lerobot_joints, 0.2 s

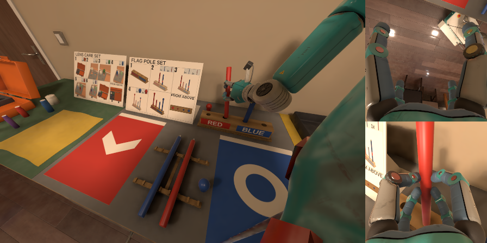R joints 41 84 -104 119 -29 -80 -82, 375 -540 1008, 82 -47 -33, -55 -48 -68, 24, tips 0 -19 122, 18 0 122, 0 18 122, -19 0 122. L joints 88 55 -62 90 -81 103 -35, 490 224 1272, 0 0 -100, 0 -100 0, 126, tips 0 73 123, 73 0 123, 0 -73 123, -73 0 123. Torso joints 629. Base. Head -42 39. Camera 140 -57 1235, 58 -52 -63, -67 -74 0
{"right_j1.pos": 40.6, "right_j2.pos": 83.9, "right_j3.pos": -104.4, "right_j4.pos": 118.6, "right_j5.pos": -29.1, "right_j6.pos": -80.1, "right_j7.pos": -81.5, "right_grip.pos": 19, "right_thumb_x.pos": 0.0, "right_thumb_y.pos": -19.0, "right_thumb_z.pos": 121.6, "right_index_x.pos": 18.1, "right_index_y.pos": 0.0, "right_index_z.pos": 122.3, "right_middle_x.pos": 0.0, "right_middle_y.pos": 18.5, "right_middle_z.pos": 122.1, "right_ring_x.pos": -19.0, "right_ring_y.pos": 0.0, "right_ring_z.pos": 122.2, "left_j1.pos": 87.8, "left_j2.pos": 54.5, "left_j3.pos": -62.2, "left_j4.pos": 89.5, "left_j5.pos": -81.3, "left_j6.pos": 102.6, "left_j7.pos": -34.9, "left_grip.pos": 100, "left_thumb_x.pos": 0.0, "left_thumb_y.pos": 72.7, "left_thumb_z.pos": 123.1, "left_index_x.pos": 72.8, "left_index_y.pos": 0.0, "left_index_z.pos": 123.1, "left_middle_x.pos": 0.0, "left_middle_y.pos": -72.8, "left_middle_z.pos": 123.1, "left_ring_x.pos": -72.8, "left_ring_y.pos": 0.0, "left_ring_z.pos": 123.1, "t1.pos": 629.2, "forward.pos": 0.0, "left.pos": 0.0, "turn_left.pos": 0.0, "pan.pos": -42.0, "tilt.pos": 39.0}

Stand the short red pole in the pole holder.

{"right_j1.pos": 40.4, "right_j2.pos": 82.8, "right_j3.pos": -104.1, "right_j4.pos": 116.8, "right_j5.pos": -29.0, "right_j6.pos": -79.3, "right_j7.pos": -81.1, "right_grip.pos": 7, "right_thumb_x.pos": 0.0, "right_thumb_y.pos": -5.7, "right_thumb_z.pos": 114.8, "right_index_x.pos": -3.7, "right_index_y.pos": 0.0, "right_index_z.pos": 109.8, "right_middle_x.pos": 0.0, "right_middle_y.pos": -2.9, "right_middle_z.pos": 110.1, "right_ring_x.pos": 3.4, "right_ring_y.pos": 0.0, "right_ring_z.pos": 109.7, "left_j1.pos": 87.8, "left_j2.pos": 54.5, "left_j3.pos": -62.2, "left_j4.pos": 89.5, "left_j5.pos": -81.3, "left_j6.pos": 102.6, "left_j7.pos": -35.0, "left_grip.pos": 100, "left_thumb_x.pos": 0.0, "left_thumb_y.pos": 72.7, "left_thumb_z.pos": 123.1, "left_index_x.pos": 72.8, "left_index_y.pos": 0.0, "left_index_z.pos": 123.1, "left_middle_x.pos": 0.0, "left_middle_y.pos": -72.8, "left_middle_z.pos": 123.1, "left_ring_x.pos": -72.8, "left_ring_y.pos": 0.0, "left_ring_z.pos": 123.1, "t1.pos": 629.3, "forward.pos": 0.1, "left.pos": 0.0, "turn_left.pos": 0.0, "pan.pos": -42.0, "tilt.pos": 39.0}
